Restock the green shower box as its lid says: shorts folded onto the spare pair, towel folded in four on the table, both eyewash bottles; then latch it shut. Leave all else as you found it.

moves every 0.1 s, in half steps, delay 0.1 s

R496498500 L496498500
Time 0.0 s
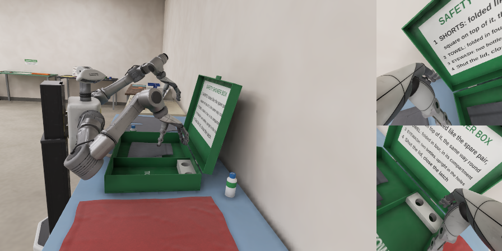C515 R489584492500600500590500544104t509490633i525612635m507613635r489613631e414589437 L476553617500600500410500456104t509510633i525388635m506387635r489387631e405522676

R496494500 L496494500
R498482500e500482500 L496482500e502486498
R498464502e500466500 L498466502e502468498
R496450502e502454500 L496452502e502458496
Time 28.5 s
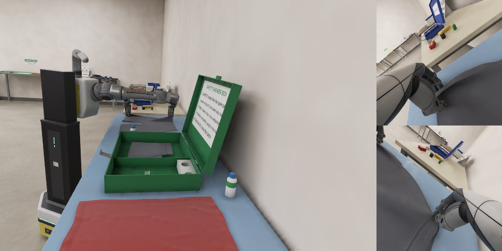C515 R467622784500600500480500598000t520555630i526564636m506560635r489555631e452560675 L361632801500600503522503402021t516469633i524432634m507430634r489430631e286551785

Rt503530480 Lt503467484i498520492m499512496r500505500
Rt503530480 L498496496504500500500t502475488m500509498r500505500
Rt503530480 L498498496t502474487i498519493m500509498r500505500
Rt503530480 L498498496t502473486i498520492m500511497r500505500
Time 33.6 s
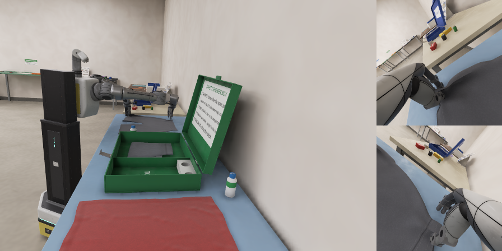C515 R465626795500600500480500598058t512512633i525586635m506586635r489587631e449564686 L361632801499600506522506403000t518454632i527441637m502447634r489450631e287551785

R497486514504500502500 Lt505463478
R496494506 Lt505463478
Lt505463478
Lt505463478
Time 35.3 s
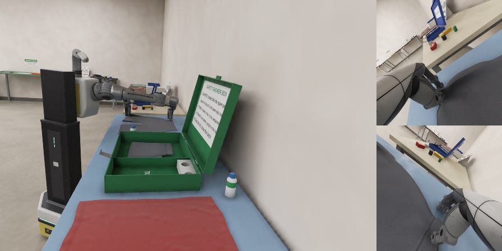C515 R465632795499600502480498598055t513515633i525586635m506586635r489587631e449567686 L361632801499600506522506403000t518454632i527441637m502447634r489450631e287551785

Rt500501501 Lt505463478
Lt505463478
Lt505463478
Rt500502500i500497500m500497500r500497500 Lt505463478
Rt500506499m500498500r500494500 Lt505463478
R498504496t500501500i500500501m500499500r500499500 Lt505463478
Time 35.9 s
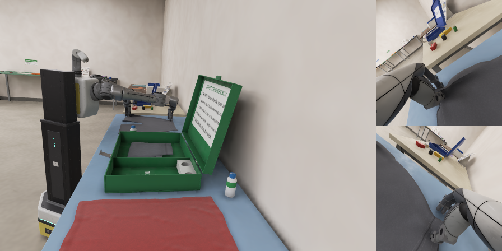C515 R465632795499600502480498598054t513516634i525586635m506586635r489587631e449568686 L361632801499600506522506403000t518454632i527441637m502447634r489450631e287551785

R498502494t501503500i500498500m500497500r500498500e500496504 Lt505463478
R498502494t501504500i500495500m500495500r500496500e500496504 Lt505463478
R498502494e498504498 Lt505463478
R498502494t501503500i500495500m500495500r500495500 Lt505463478
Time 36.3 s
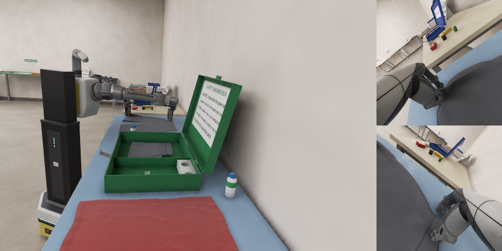C515 R465632794499600502480498598047t513519634i525583635m506582635r489582631e449566686 L361632801499600506522506403000t518454632i527441637m502447634r489450631e287551785

R498502494t500503500i500496500m500496500r500497500 Lt505463478
R498502494502500500500i500496500m500495500r500495500 Lt505463478
R498502494t500503500i500496500 Lt505463478
R498502494t500503501i500496500m500495500r500495500 Lt505463478
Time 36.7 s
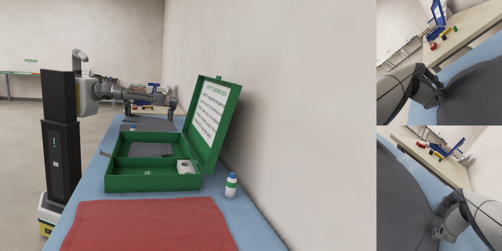C515 R465632793500600502480498598038t514523634i525577635m506576635r489577631e449566685 L361632801499600506522506403000t518454632i527441637m502447634r489450631e287550784

R498502494i500496500 Lt505463478
R498502494502500500500t501505501i500496500m500495500r500496500 Lt505463478
Ri500496500 Lt505463478
R498504494502500502500t501505500i500495500m500495500r500495500 Lt505463478
